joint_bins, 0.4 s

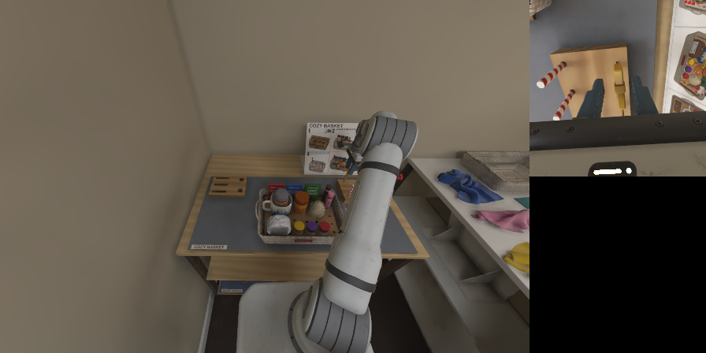R joints 27 49 70 0 61 -114, 654 -302 148, -1 0 -100, 100 -5 -1, 35. Torso joints 553. Base. Camera 6 147 748, 71 -2 -70, -3 -100 0

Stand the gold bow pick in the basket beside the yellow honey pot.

128 130 128 128 126 128 81 128 128 128 128
